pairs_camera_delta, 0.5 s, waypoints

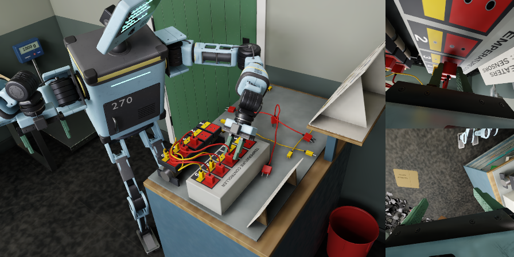R -465 42 1069, 11 79 60, 85 -39 36, 110. L 140 95 1198, -33 94 7, 77 31 -56, 31. Base. Camera 936, -11 -79 -60

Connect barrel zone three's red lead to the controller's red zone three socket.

R: position x=+1 y=+2 z=-2 rotation rx=+0.1 ry=+0.0 rz=+0.0 | L: position x=+0 y=+2 z=+2 rotation rx=+0.8 ry=-0.3 rz=+0.2 grip=-13 | base forward=+0 left=+0 turn_left=-0.1
